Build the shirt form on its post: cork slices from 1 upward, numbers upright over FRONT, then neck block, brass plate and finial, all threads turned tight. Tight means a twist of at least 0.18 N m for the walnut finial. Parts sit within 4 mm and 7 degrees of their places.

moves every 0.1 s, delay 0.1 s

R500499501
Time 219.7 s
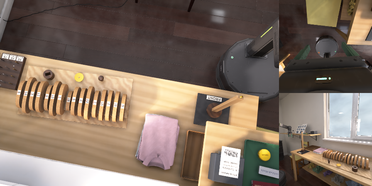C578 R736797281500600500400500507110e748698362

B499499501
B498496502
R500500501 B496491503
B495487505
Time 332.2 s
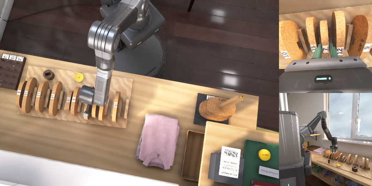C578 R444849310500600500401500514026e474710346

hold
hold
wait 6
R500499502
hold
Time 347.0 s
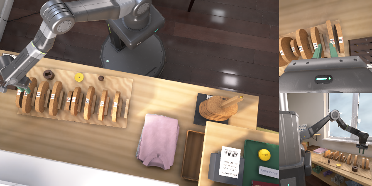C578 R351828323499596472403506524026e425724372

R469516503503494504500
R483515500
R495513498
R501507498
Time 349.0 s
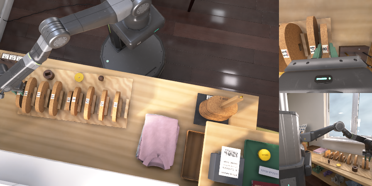C578 R337848324497598478401500514026e416748369

hold
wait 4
R503499500
R504499500
hold
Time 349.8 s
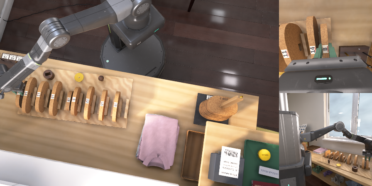C578 R337848324497598478401500514020e416748369

hold
R502498500
R502493500
R502484500
R502470500
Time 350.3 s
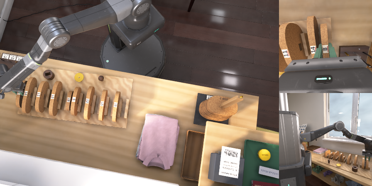C578 R337847324497598478401500514020e416747369

R502458500
R503448499499500501500
R505445496498499502500
R512446490496500503500
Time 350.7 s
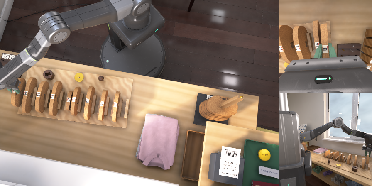C578 R338830323496597478401499514020e419736370

R520451484493503503500
R528457479489507503500
R533463478486510502500
R538468478485511501500
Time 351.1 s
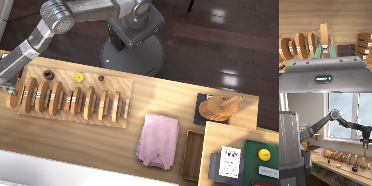C578 R345809317491594468402497519020e429718373

R543471478485511501500
R546473479485512500500
R549475481486512499500
R550477483486511499500
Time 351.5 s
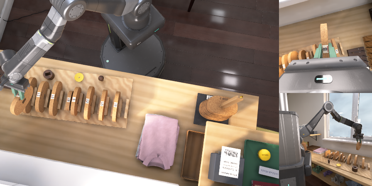C578 R363797308482585450407502536020e444700377

R551479484487510499500
R551480485488509498500
R552481486488509498500
R553482488488508498500
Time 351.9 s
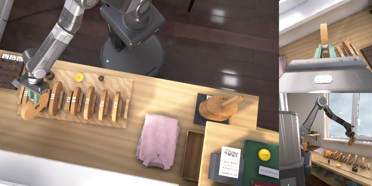C578 R385788300474574438414512549020e460688381

R554482490488507498500
R554483491488507498500
R554484492489506498500
R554484492489505497500
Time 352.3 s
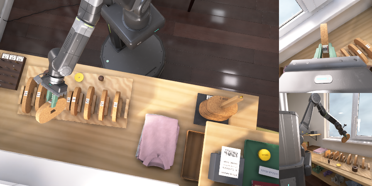C578 R410780295467561428422525557020e479679388

R554484493489505497500
R555485494490504497500
R556485494490503497500
R556485495490503497500
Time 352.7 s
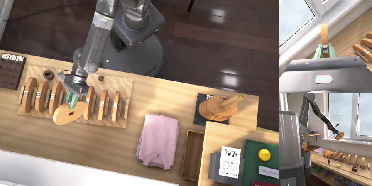C578 R431774293465552422426536557020e487675392

R556485496489502497500
R556485497489501496500
R557486497490501496500
R556487498490501496500
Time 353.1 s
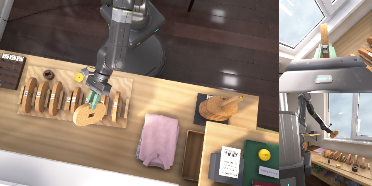C578 R455768291464541416431548554020e497673398

R556487499490500496500
R557487500491499495500
R557488501491499495500
R556489501491499495500
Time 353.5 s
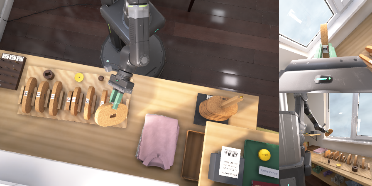C578 R479763290465531412435560547020e504671402

R556489501491499494500
R556489502491500494500
R556489503491500494500
R556490504491499493500
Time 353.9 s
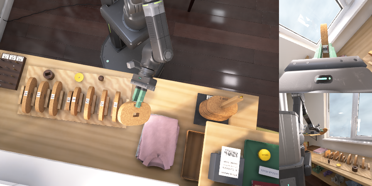C578 R503758291467522408440571538020e510672402

R556490504491500493500
R556490505491501493500
R556491505491501493500
R555492506492501492500
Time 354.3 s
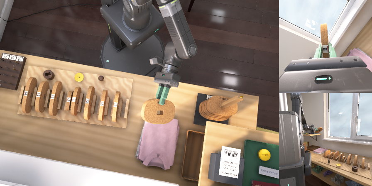C578 R528754292468513406449581529020e519673401

R555492507492501491500
R554492508491502491500
R554493508491503490500
R554493509492504489500
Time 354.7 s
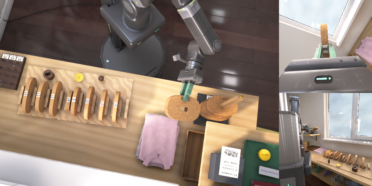C578 R552751295467506406461590519020e531676398

R553494510492505489500
R553495511492506488500
R553496511492506487500
R552497512492507486500
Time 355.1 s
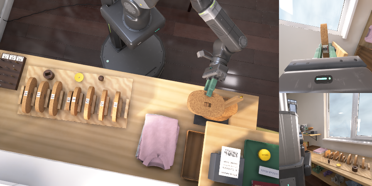C578 R576749299460501408478597511020e545682395

R552499513493507486500
R552501514494502489500
R551503513496497493500
R544507512498495497500
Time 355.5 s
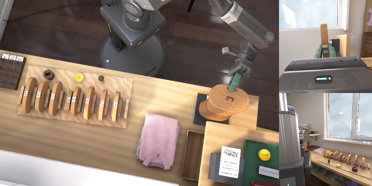C578 R599749305453501412498600502020e561691394

R534511510499496499500
R519512505500497500500
R506510501
R499505500
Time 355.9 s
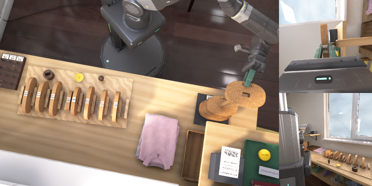C578 R615753309458501409501600500020e569698395

hold
R498499501
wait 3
R497499500
R496499500
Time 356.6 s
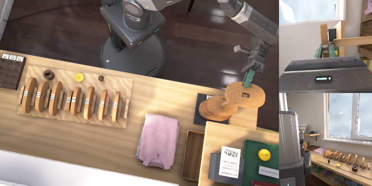C578 R615755309458501409501600501020e570698395

R496499500
hold
hold
hold
